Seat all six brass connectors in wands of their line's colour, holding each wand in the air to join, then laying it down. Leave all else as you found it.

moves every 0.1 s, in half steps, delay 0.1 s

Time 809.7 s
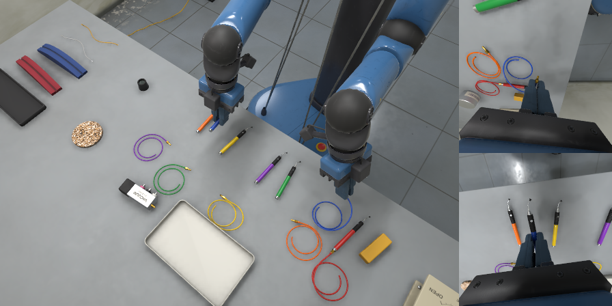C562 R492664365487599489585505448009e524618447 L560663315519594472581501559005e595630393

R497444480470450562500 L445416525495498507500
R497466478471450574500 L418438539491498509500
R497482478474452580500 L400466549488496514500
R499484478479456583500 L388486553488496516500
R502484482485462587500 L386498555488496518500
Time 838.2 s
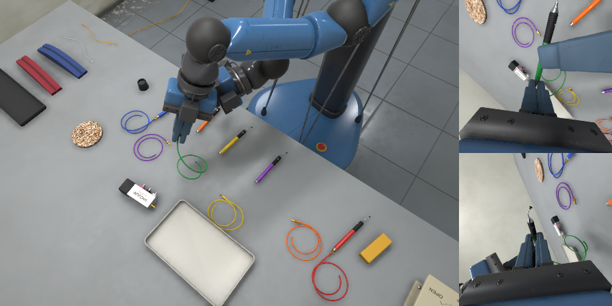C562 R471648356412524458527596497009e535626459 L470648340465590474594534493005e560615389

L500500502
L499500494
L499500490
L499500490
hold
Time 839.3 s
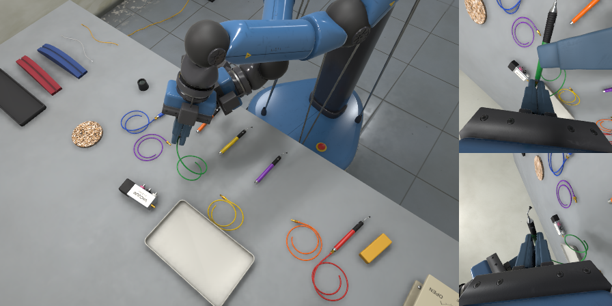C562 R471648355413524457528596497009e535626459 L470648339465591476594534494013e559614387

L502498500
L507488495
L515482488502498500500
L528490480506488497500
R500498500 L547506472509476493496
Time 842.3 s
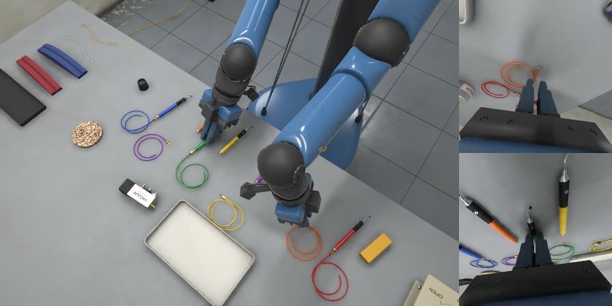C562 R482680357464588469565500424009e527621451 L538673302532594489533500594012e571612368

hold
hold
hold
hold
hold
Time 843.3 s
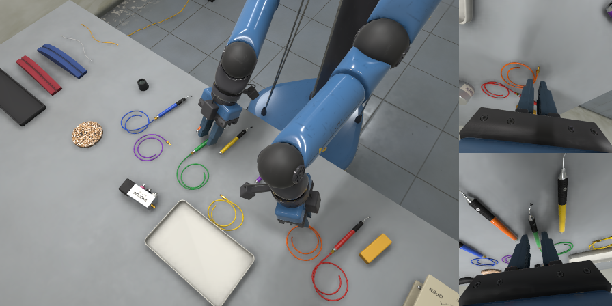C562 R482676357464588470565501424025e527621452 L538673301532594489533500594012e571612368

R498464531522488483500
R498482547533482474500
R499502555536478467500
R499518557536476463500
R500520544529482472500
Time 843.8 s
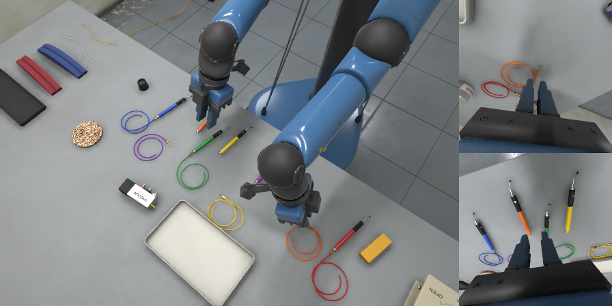C562 R482671367484598486575503434025e522619449 L538673302532594489533500594012e571612368

R500516528518488482500
R502508514
hold
R502500502
hold
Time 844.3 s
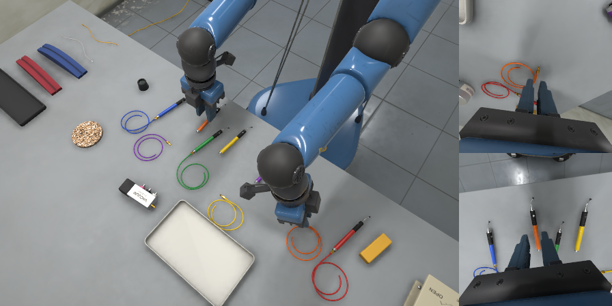C562 R482674373500600499582500442025e517615446 L538673301532594489533500594012e571612368

R500502500 L500502500
R500512500502502500500 L500512502500498500500
R502522500502504500500 L501520504500496500500
R502526500500504500500 L501526504500496500500
R502526500 L502526504500496500500
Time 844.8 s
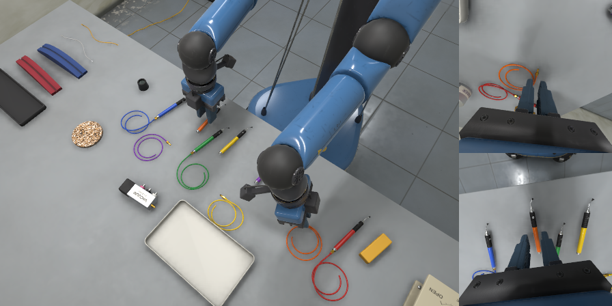C562 R482678373500600501580500440025e517615445 L538677302532594489532500595012e571612368

R500520500 L500518502
R500510500 L500510502
hold
R500500500
hold
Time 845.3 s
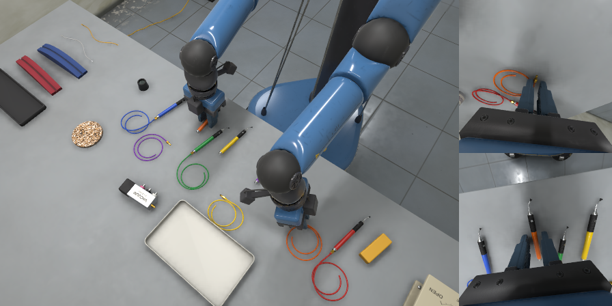C562 R482681373500600500580500440025e517615445 L538680302532594490530500595013e571612368

R500500500500502500475 L500502500500500500487
hold
hold
hold
hold
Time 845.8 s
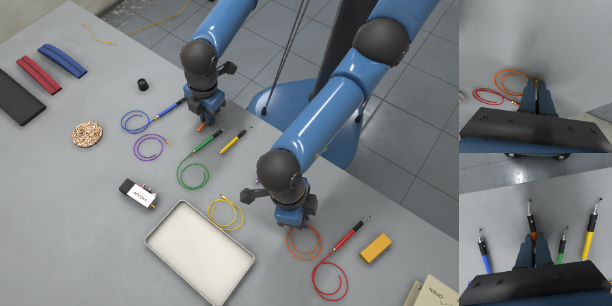C562 R482681374500600500580500439009e517615445 L538680302532594489530501595006e571612368

hold
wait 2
R500484500 L500488502
R500466498500498500500 L500470502
R499440494497492508500 L500440500498500502500
R499416490492484519500 L500414500496502502500
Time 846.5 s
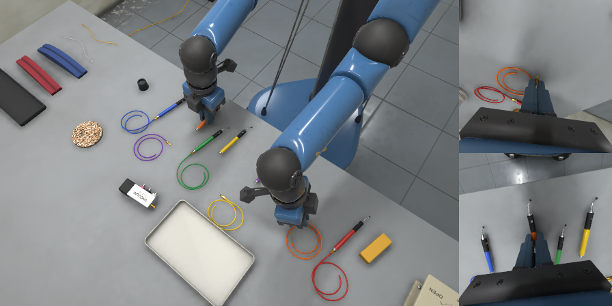C562 R482676373499600500580501440009e518616446 L538675302532594489530501595005e572613369

R498408482487470538500 L491400507497506504500
R497412474485458556500 L476400517499514504500
R498436468487452570500 L448416533499528504500
R495460462490450580500 L421434547498542502500
R495476462497452585500 L405462559500552500500
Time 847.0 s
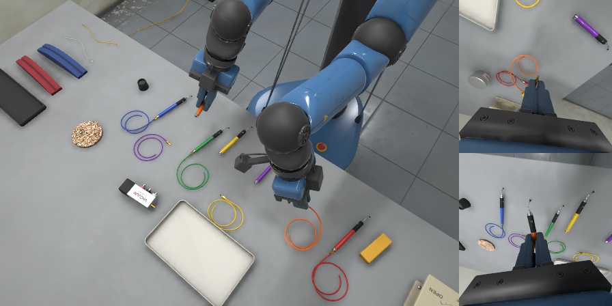C562 R482656367463591483589530465009e527621451 L532653306526595483541505591005e571614372

R497480464503456588500 L396484568502556498500
R501484464508464590500 L394496570501558496500
R505484461512470589500 L398498568501556496500
R514484454513478583500 L414500555499546494500
R523486445513484569500 L437500540499536494500
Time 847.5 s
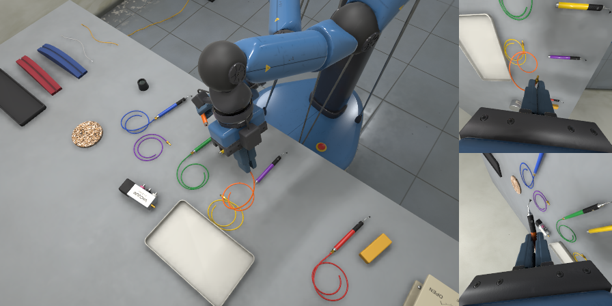C562 R481651357416541463545589496009e537626459 L504647324517595472581502558005e560612381

R524492451508490545500 L463500523500522498500
R518496465505494522500 L483500510500508500500
R510498483503498508500 L497500504500502500500
R504498498500500502500
R500498502
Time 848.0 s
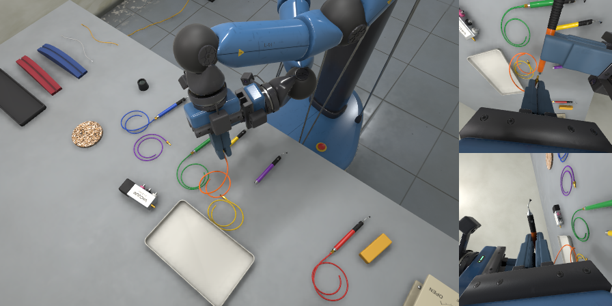C562 R486648347410511458510599505009e540621449 L495648330514594469591500542005e556610384

hold
hold
hold
R500500500
hold
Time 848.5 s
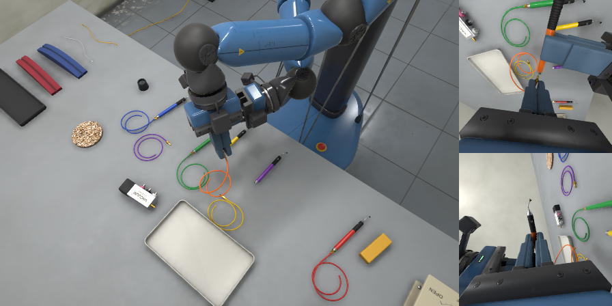C562 R485648347410511458510599505009e540621449 L495648330514594469591500542005e556610384

hold
hold
hold
L499498504
L497498508498498500500
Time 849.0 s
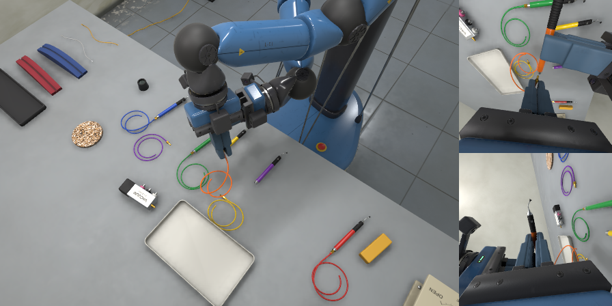C562 R485648347410511458510599504009e540621449 L495647330514594469591500542005e556610384

L497498510
L495500511
L492500515502502500500
L489500522
L487500528504502501500
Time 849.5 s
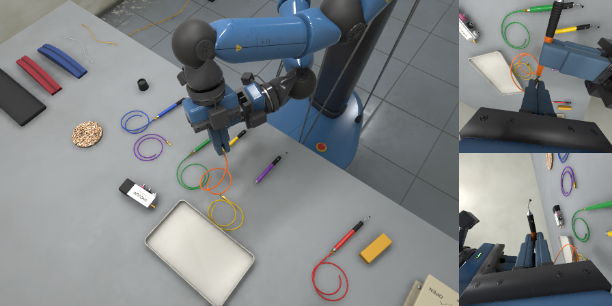C562 R485648348410511459510599504009e540621449 L494647333515594468590500543005e555610386

L486498530
L489498526
L494498515
L499498504
L503498496
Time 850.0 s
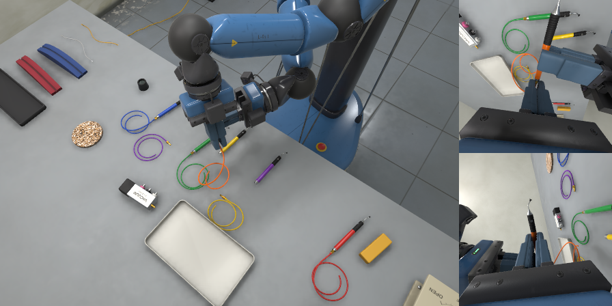C562 R485649349409511460510599504009e540621449 L492648335515594468590500543005e555610387

L505498489502500500500
L507498489498498498500
L505498491
hold
hold
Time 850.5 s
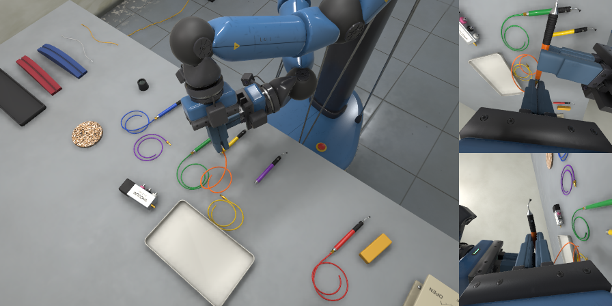C562 R486648347410511458510599505009e540621449 L494647333515594469590500543005e555610386

hold
hold
L501500496498500500510
L501500496498500500508
hold
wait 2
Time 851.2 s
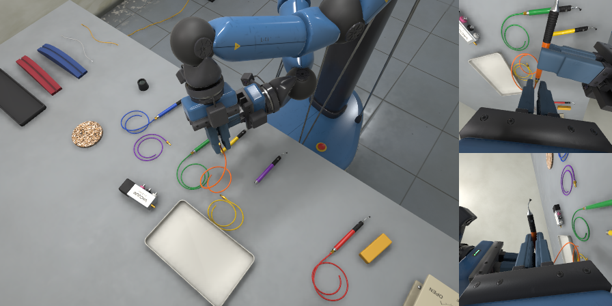C562 R485648347410511458510599505009e540621449 L494647333515594468590500543013e555610386

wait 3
L500500502
hold
L500500500
hold
hold
L512494486
L524488471
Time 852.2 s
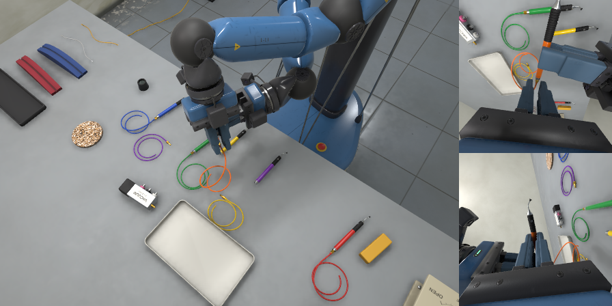C562 R485648347410511458510599504009e540621449 L495647332515593468590500543013e555610385

L534484463502504500500
L540484463504510499500
L538492483508526499500
L535502508514546496512
R500492502 L539508521516564496500
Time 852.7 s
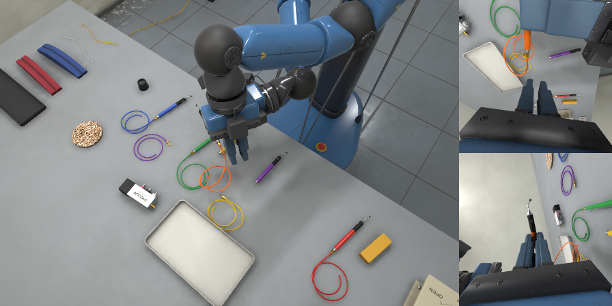C562 R485649347410511458510599505009e540621449 L503645326511595471596498529013e560613382

R497482504499500496500 L546508526518576498500
R484466518498502482500 L552510528516584498500
R468454534498504468500 L550514528512586500500
R449464555495510448500 L544526527510576503500
R433482571493516430500 L535534522506560503500
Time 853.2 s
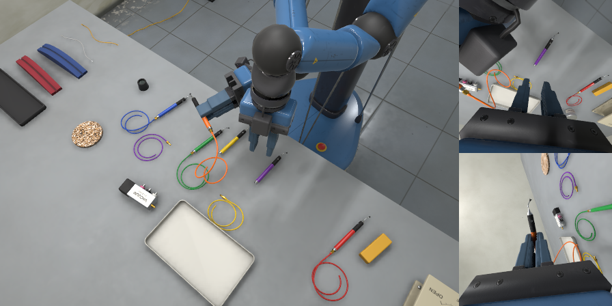C562 R479640354414532461534594502009e537625457 L517649333492598484587498450025e579624388

R426500580494520420500 L522530513502540502500
R426512586497526418500 L511520507502522500500
R428514586502532419500 L504508501502508500500
R431512588506536419500
R431510590512540420500 L500500500500500500500
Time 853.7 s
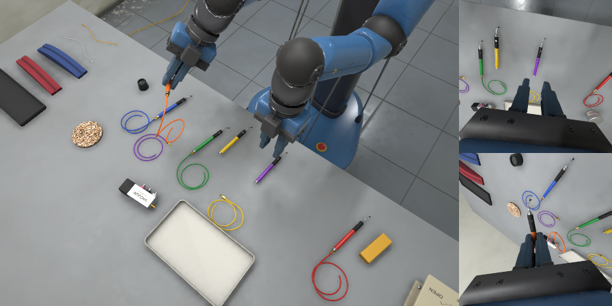C562 R459642377452585478587546483009e521623457 L520654335489599488575500434025e583627390

R435512587517542425500
R444522578518538437500
R460538562518530451500
R479562537512520470500
R496580515508512485500
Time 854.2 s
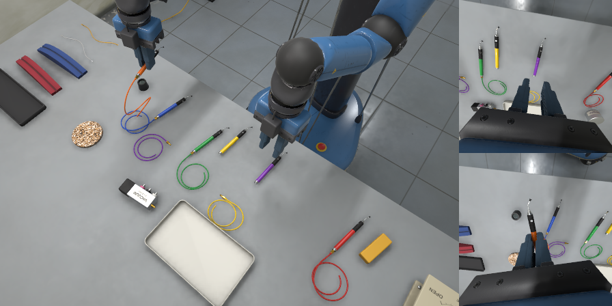C562 R446649395496600498591503459009e502613452 L520654335489599487575500434025e583627390

R508590501
R514592496
R513592494
R511582494
R508562497
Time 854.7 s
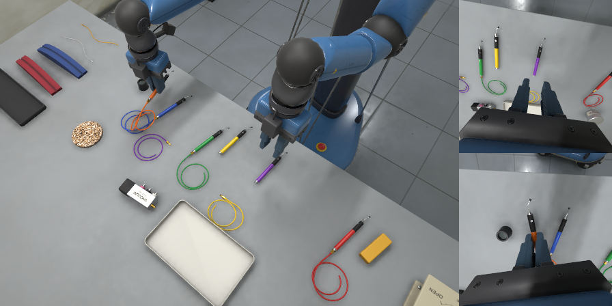C562 R449676395500600501590500456009e502614453 L520654335489599487575500434025e583627390

R506538497
R504516499
R502502502500500500516
hold
R500500500
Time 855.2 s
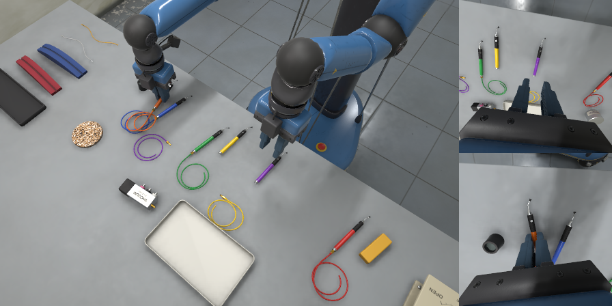C562 R450681395500600501590500456009e503614453 L520654335489599487575500434025e583627390

hold
hold
hold
hold
hold
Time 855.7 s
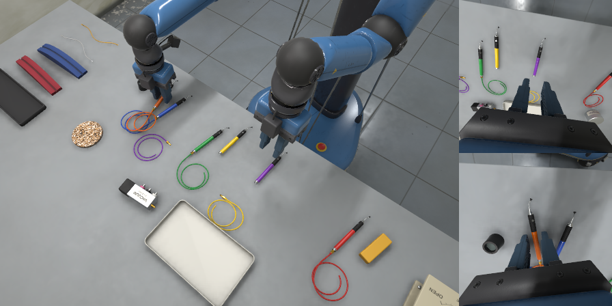C562 R449681395500600501590500456025e503614453 L520654335489599487575500434025e583627390

hold
hold
R500486500
R500468498500502500500
R501440494500510500500
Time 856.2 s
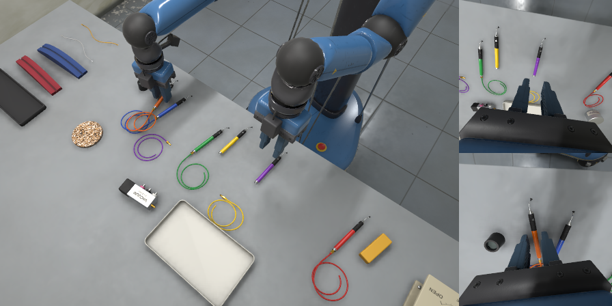C562 R449678394500600501590500456025e503614453 L520654335489599487575500434025e583627390

R502418486500524502488
R504404469499548504500
R506402453499568504500
R507412443499582504500
R508430440497590504500
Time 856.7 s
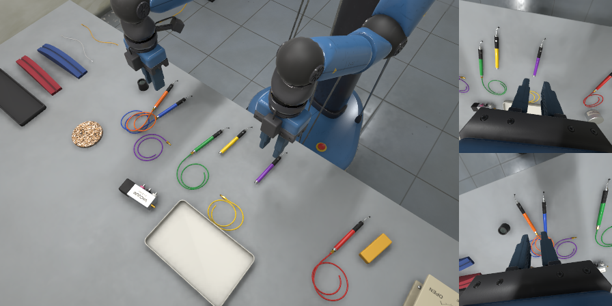C562 R451654385497600500557502418013e502609446 L520654335489599487575500434025e583627390

R508458438495594507500
R508480438495596507500
R508494438493596507500
R508500438491592507500
R507512443491586505500
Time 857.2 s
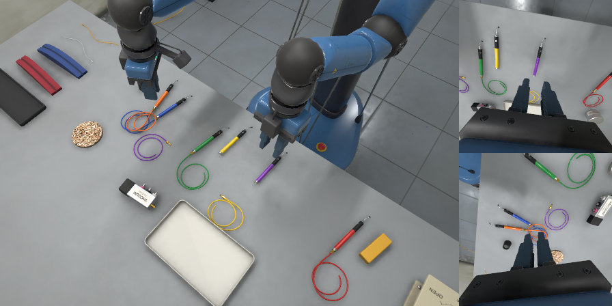C562 R453648368491600500472498404013e501598434 L520654335489599487575500434025e583627390

R506522451491578505500
R505526463493556505500
R503522477494534503500
R501512490496516501500
hold
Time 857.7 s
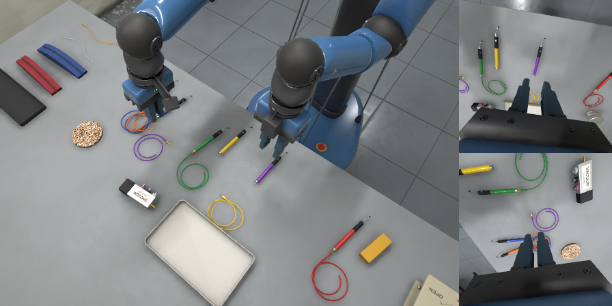C562 R454654359488599500432492427013e501590428 L520654335489599487575500434025e583627390

hold
R500500502
R500510500e502514502 L500508500e500510500
R500524500e500528502 L500524500e500526500
R500540500e500540500 L500540500e502540502
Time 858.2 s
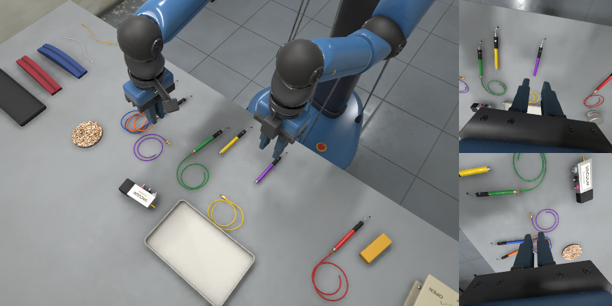C562 R454656359488599500432492427013e501591428 L520655335488599487575500434025e583627390

R500550500e500544500 L500550500e502544502
R500554500e500544500 L500554500e504546503
R500548500e500542500 L500548500e502544502
R500540500e500542500 L500542502e500542502
R500536500e502544502 L500536500e500542500
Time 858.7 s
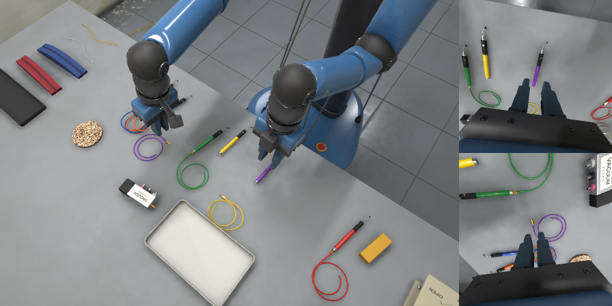C562 R454670359488599500432492427013e501605428 L520670335489599487575500434025e584642391

R500528500e502546502 L502528500e498540498
R500514500
R500502500
hold
L500502502
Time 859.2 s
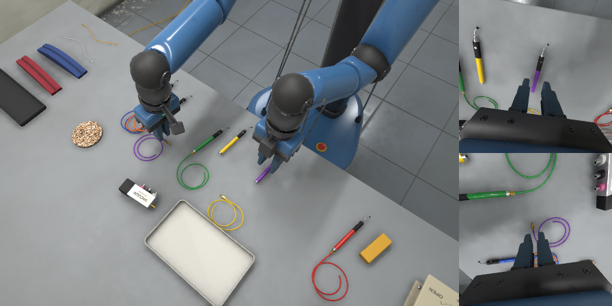C562 R454674359488599500432492427013e501610428 L520673335489599487575500434025e583647390

hold
L500502500
R502510500502502504500 L500510500500502500500
R504520501507502509500 L502522500
R504524501507502509500 L502528500500502500500
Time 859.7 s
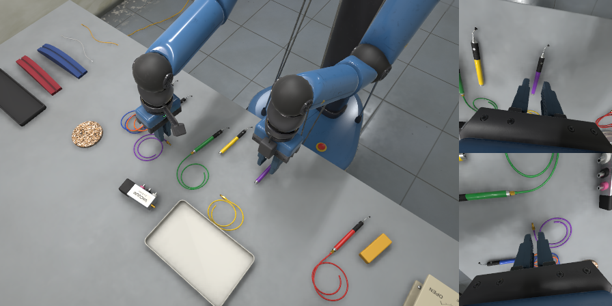C562 R454676359485599503432492427013e502609427 L520676335489599488574500433025e584647391

R502524502505502507500 L502526500500504500500
R500518502 L500520502
R500512502502500502500 L500512500
hold
hold
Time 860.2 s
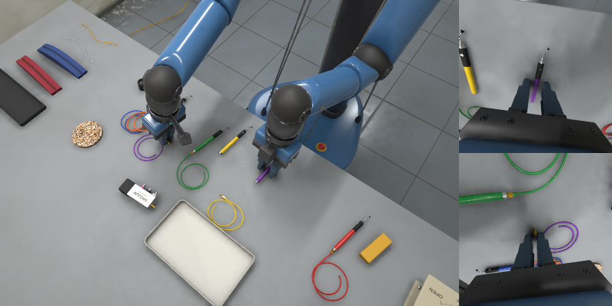C562 R454680360482598506432491428013e503607425 L521681335488599488573500432025e585647392

R500502500500500500487 L500500502500500500475
hold
L500500500
hold
R500500498
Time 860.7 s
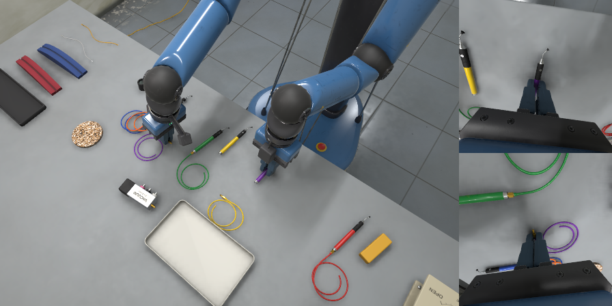C562 R454681360482598506432492428005e502606425 L521681335488599488573500432009e585648392

hold
hold
hold
R500488500 L500486500498500502500
R500470500 L498470500
R500444502 L492444501497508504500
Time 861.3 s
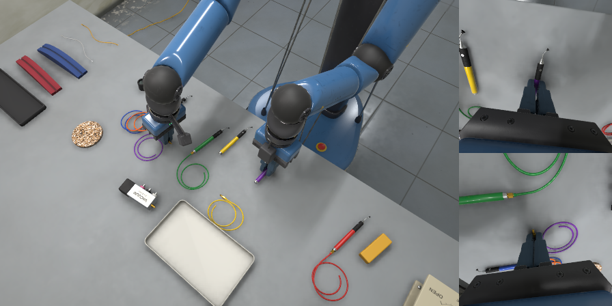C562 R454680359482598506432491428005e503607425 L521680335488598487573500432009e585648392

R500422502498502500500 L482420502493520509500
R501410504496506499500 L467406508490540515500
R501408508492514497500 L453402512488560518500
R502422516481532494500 L441408514484572518500
R503440522470550490500 L434416517478580519500
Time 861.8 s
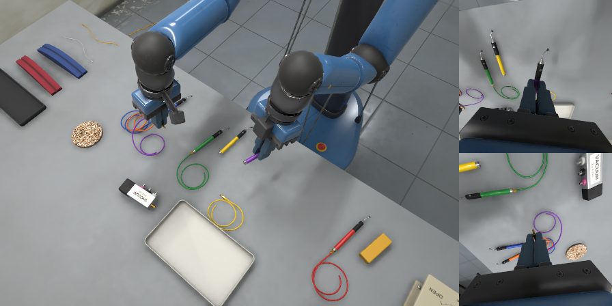C562 R455657360483599501426488434005e503614430 L512656337471595486544501410009e579644387

R504466528461564481500 L432440519474582519500
R504486532458574475500 L432462519472580520500
R502498532462570473500 L434482519471578522500
R501498526466558474500 L434490519465576523500
R502498516477540481500 L436496518459572525500
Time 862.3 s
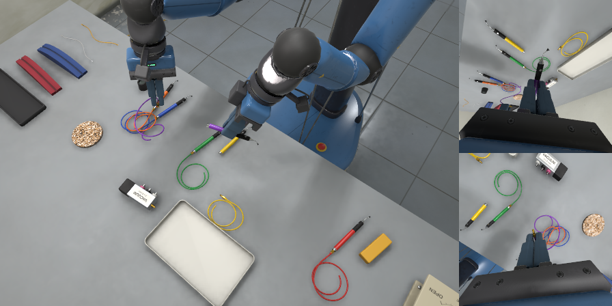C562 R455650367493597476401490487005e502625441 L495644342449586494478481404009e575642385

R503500510488522487500 L436496518455570528500
R502502504495510495500 L436496516452566530500
R500500500 L434496517448564531500
L436494516442560532500
L436494516438556534500
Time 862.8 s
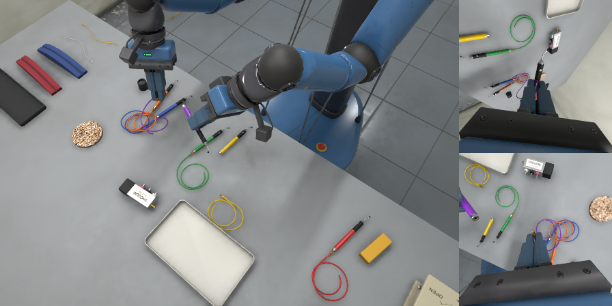C562 R456650370497594465400500509005e502629447 L475642347425566502438432460009e575643387

L436494516436552537500
L438494516434546537500
L444494515438538534500
L451496514443532530500
L465496511456522522500
